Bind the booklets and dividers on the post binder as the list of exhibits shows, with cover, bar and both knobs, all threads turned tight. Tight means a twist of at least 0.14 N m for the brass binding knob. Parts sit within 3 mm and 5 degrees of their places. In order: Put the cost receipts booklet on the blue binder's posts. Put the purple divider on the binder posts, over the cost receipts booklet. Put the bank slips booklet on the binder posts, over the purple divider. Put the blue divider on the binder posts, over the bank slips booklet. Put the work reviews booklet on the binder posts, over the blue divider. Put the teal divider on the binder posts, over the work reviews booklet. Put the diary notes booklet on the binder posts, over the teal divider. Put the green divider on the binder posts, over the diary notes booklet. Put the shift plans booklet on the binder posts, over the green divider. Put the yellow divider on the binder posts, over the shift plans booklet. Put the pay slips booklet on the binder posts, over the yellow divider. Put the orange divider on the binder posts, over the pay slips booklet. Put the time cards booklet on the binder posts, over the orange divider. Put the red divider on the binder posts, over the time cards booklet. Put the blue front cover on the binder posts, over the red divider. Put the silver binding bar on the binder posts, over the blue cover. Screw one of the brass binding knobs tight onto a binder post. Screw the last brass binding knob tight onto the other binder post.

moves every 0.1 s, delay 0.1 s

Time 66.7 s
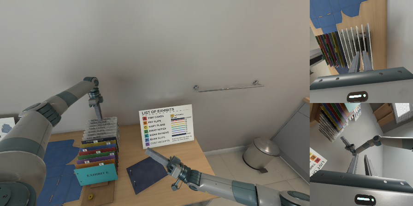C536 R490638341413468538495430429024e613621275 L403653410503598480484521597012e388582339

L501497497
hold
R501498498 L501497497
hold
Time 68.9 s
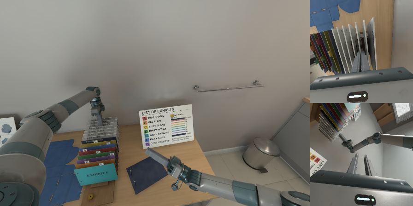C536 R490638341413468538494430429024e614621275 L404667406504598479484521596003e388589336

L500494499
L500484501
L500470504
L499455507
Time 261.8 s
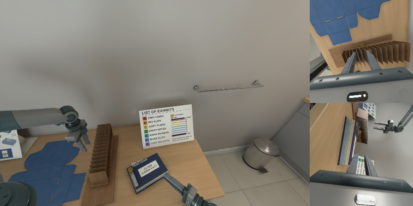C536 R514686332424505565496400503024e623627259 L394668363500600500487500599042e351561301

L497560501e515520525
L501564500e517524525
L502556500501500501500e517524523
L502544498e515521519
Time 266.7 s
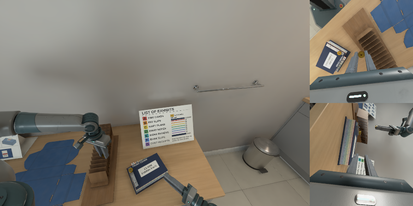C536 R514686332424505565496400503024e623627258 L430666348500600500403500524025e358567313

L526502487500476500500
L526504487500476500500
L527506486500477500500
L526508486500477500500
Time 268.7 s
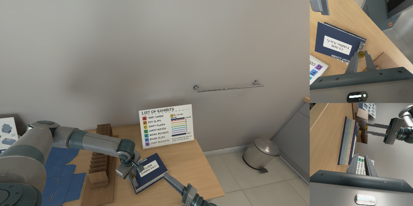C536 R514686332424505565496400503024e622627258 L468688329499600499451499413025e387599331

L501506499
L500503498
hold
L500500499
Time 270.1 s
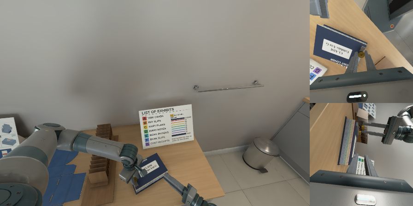C536 R514686332424505565496400503024e622627258 L472692327500600500451500413025e390602332

L500505499
L500504499
L501504499
L501504499
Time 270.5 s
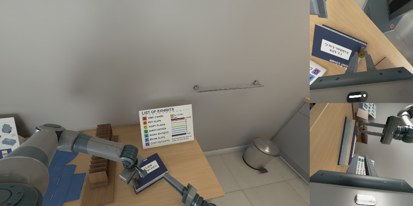C536 R514686332424505565496400503024e622627258 L472694327500600500451500413025e390603331

L501504499
hold
hold
hold
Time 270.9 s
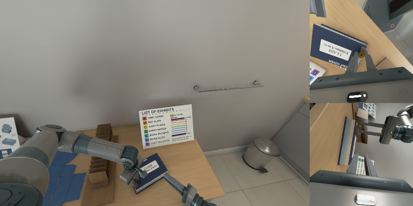C536 R514686332424505565496400503024e622627258 L472695327500600500451500413025e391604331

L501500499500523500500
L501500499500545500500
L501500499500562500500e507484514
L501500499500566500500
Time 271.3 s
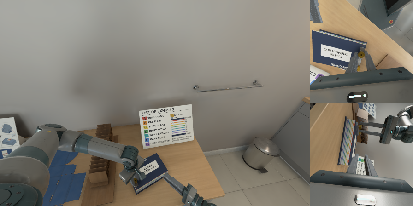C536 R514686332424505565496400503024e622627258 L472695327500600500427500431025e392601334

L501500499500567500500e510482516
L501500499501567500500
L501500499501567500500e511482516
L501500499501568500500
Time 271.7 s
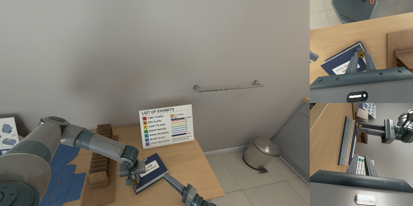C536 R514686332424505565496400503024e622627258 L472695327500600500400500504025e394595338

L501499499500568500500
L501499499500568500500e514480515
L501499499501567500500
L501499499501567500500
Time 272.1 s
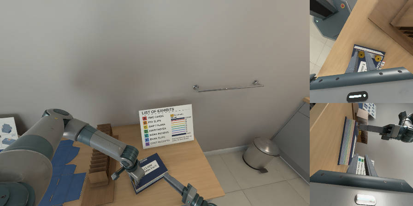C536 R514686332424505565496400503024e623627258 L472695327501600500441500581025e398588343

L501499499501567500500e519479516
L501499499501568500500
L502499499501568500500
L502499499501568501500e526476517
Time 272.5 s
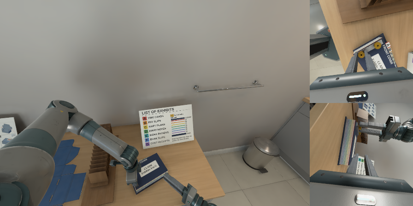C536 R514686332424505565496400503024e623627258 L472695327501600500507500600025e404581348

L502499498501567501500
L501499498501567500500
L500499499501567500500e533472516
L500499500500567500500
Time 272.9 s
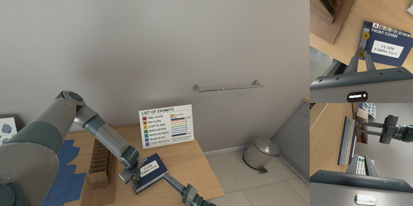C536 R514686332424505565496400503024e622627258 L472695327501600500576499564023e413573354

L500499500501565501500e528481511
L500499500501563500500e514490505
L501499500501561500500e503499501
R500499499 L501499500501561500500e501501500
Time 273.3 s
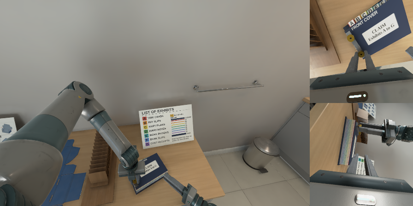C536 R514686332424505565496400503024e622627258 L472695327501600500600499493023e420568357

L501499500501561500500e499501500
L502499500501561500500e499501500
L502499500500562500500e499500500
L502499500500562500500e498500500
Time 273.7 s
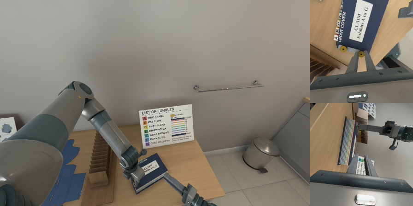C536 R514686331424505565496400503024e623627258 L472695327500600500570500428023e420568356

L502499500500555499500e501499500
L503499499501536499500
L503499499
hold
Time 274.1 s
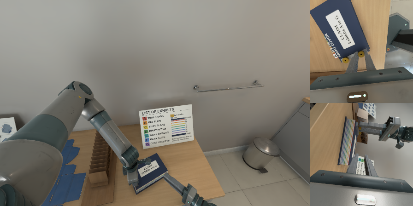C536 R514686332424505565496400503024e622627258 L472695327500600500519500402023e420568357

L503498499500501499500
hold
hold
hold
L502499499500499499511
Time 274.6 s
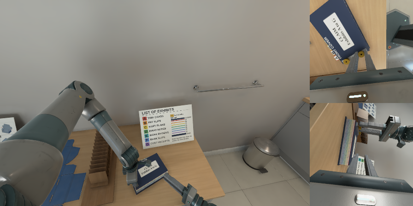C536 R514686331424505565496400503024e622627258 L472695327500600500516500401023e420568357

hold
L501499499500499500500
hold
L500499499500492500500e490509496
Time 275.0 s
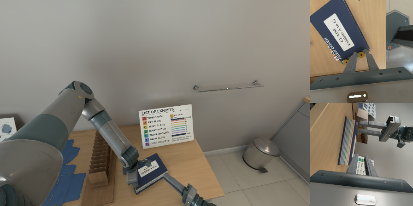C536 R514686331424505565496400503024e622627258 L472695327500600500517500401034e420568357

L501499498500472500500e462533483
L500500498500451500500e445548473
L498499499500438500500
L497499500500435500500
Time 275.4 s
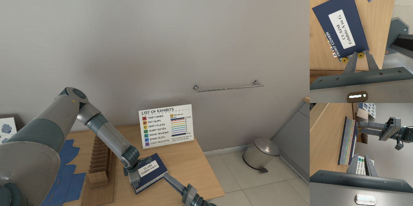C536 R514686331424505565496400503024e622627258 L472695326500600500550500414034e406580350

L499499500500435500500
L500500499500435500500
L501500499501434500500
L500500499501434500500
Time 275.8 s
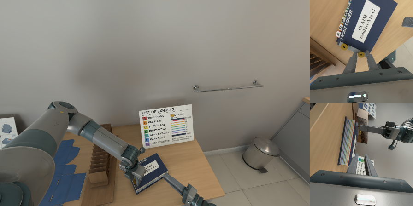C536 R514686332424505565496400503024e622627258 L472695327500600499597500474034e399588344

L500499499501434499500
L500499499500434499500
L500499499500435499500
L500499499500435500500
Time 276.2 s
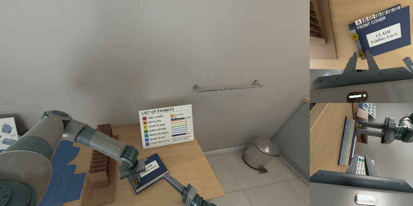C536 R514686332424505565496400503024e622627258 L472695327501600500586499550034e394595338

L500499499500435500500e494516488
L500499499500434500500
L500500499500434500500
L500500499500434500500
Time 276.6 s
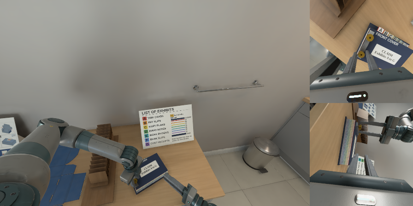C536 R514686332424505565496400503024e622627258 L472695327501600500526499597034e391601334

L500500499500434500500e496516488
L501499499500434500500
L501499499500435500500
L501499498500435500500
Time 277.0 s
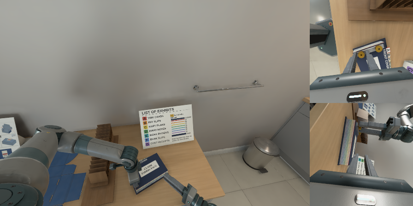C536 R514686332424505565496400503024e622627258 L472695327500600500449500586034e390606329

L500499499500435499500
L500499499500434499500e497515486
L500499499500434500500
L500499499500442500500
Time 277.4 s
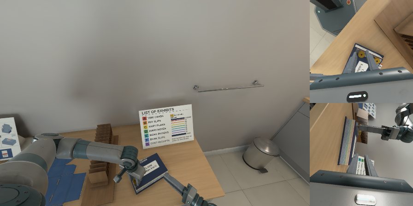C536 R514686332424505565496400503024e622627258 L472695327501600500403500526034e389612324

L500500499500463500500
L500500499500483500500
hold
L500499498500499500483
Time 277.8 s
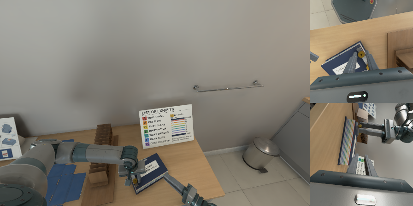C536 R514686332424505565496400503024e622627258 L472695327500600500401500483034e388615322

hold
L500499499
hold
L500499499500509500500
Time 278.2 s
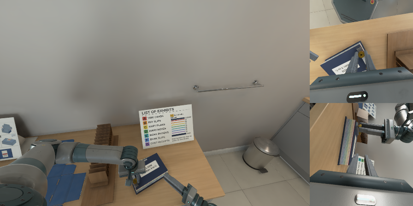C536 R514686332424505565496400503024e622627258 L472695327500600500402500483023e388614321

L500499499501529500500
L500499499501550500500
L500499499501563500500e504482517
L500499499500566500500
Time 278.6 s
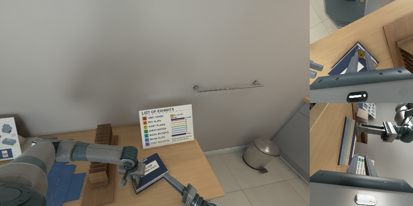C536 R514686332424505565496400503024e622627258 L472695327500600501404500529023e389611325

L500499499500567500500
L500499499501567501500
L500499499501567501500
L500499499501567500500e507482516
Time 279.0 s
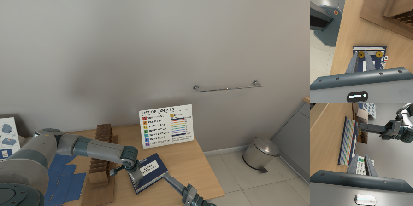C536 R514686332424505565496400503024e622627258 L472695327501600501463500593023e390605330

L500499499500567500500
L500499499501568500500
L500499499501568501500
L500499499501568501500
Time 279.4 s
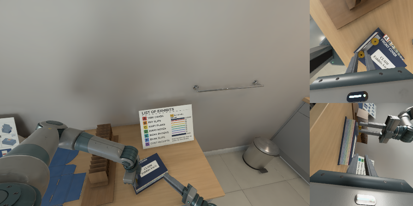C536 R514686332424505565496400503024e622627258 L472695327501600500533499594023e392599335

L500498499501567500500e511482515
L500498499501567500500
L500498499501567500500
L500498499501567500500
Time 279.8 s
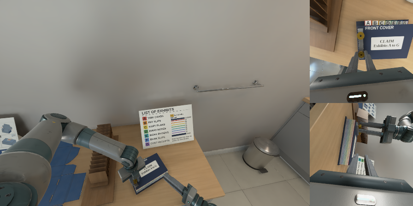C536 R514686332424505565496400503024e622627258 L472695327501600500591499542023e395593340

L500498499501567500500
L500498499501567500500e516479516
L500498499501568500500
L500498499501568500500
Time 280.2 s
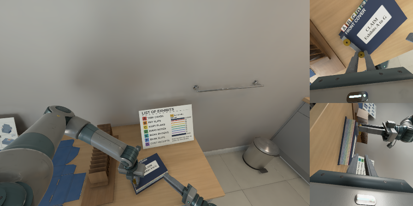C536 R514686331424505565496400503024e622627258 L472695327501600500593499464023e400586345

L500498499501568501500
L500498499501567501500
L500498499500567501500
L500498499500567501500
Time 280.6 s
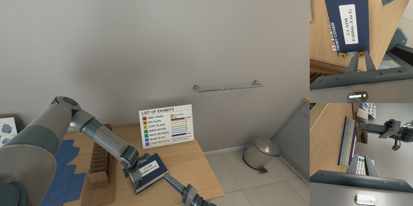C536 R514686331424505565496400503024e622627258 L472695327501600500538500408023e406579350

L500498499500567501500
L500498499501559500500
L500498499501538500500
L500498499501518500500
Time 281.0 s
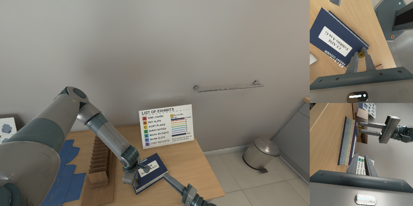C536 R514686331424505565496400503024e622627258 L472695327501600500470500405023e415571355

hold
hold
hold
L500498499500500500511
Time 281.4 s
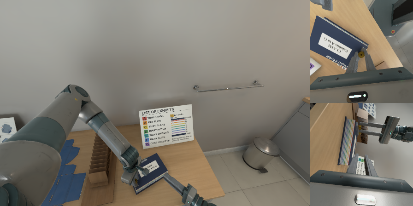C536 R514686331424505565496400503024e622627258 L472695327501600500466500406023e416571355

hold
hold
hold
L500499499500492500500
L500499499500472500500
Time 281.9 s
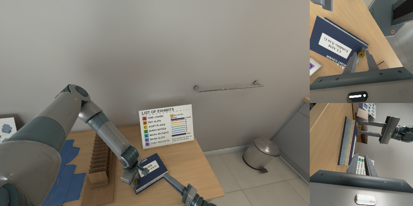C536 R514686331424505565496400503024e622627258 L472695327501600500466500406034e415571355

L500500498500451500500
L500500498500439500500
L500500499500435500500
L500499499500434500500
